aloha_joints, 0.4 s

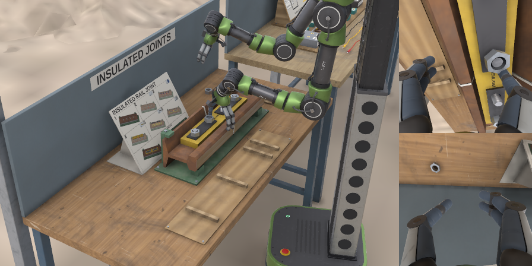R joints 0 20 94 -40 -101 -86, 633 -290 251, 31 0 -95, 17 98 5, 49, tips 0 -34 146, 12 33 147, -12 32 146. L joints -13 -3 105 19 -67 150, 489 96 139, 0 1 -100, 76 -64 0, 116, tips 0 71 144, 12 -63 147, -12 -63 147. Torso joints 768. Base. Camera 201 2180 1415, 15 -83 -54, -98 -18 0
[-0.220, -0.052, 1.837, 0.325, -1.166, 2.627, 0.92, 0.000, 0.071, 0.144, 0.012, -0.063, 0.147, -0.012, -0.063, 0.147, -0.005, 0.347, 1.641, -0.705, -1.763, -1.494, 0.39, 0.000, -0.034, 0.146, 0.012, 0.033, 0.147, -0.012, 0.032, 0.146, 0.768, 0.000, 0.000, 0.000]

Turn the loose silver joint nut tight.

[-0.099, -0.072, 1.849, 0.401, -1.205, 2.502, 0.85, 0.000, 0.061, 0.146, 0.012, -0.063, 0.147, -0.012, -0.063, 0.147, -0.006, 0.355, 1.624, -0.704, -1.759, -1.490, 0.39, 0.000, -0.034, 0.146, 0.012, 0.032, 0.147, -0.012, 0.033, 0.146, 0.768, -0.001, 0.000, 0.001]
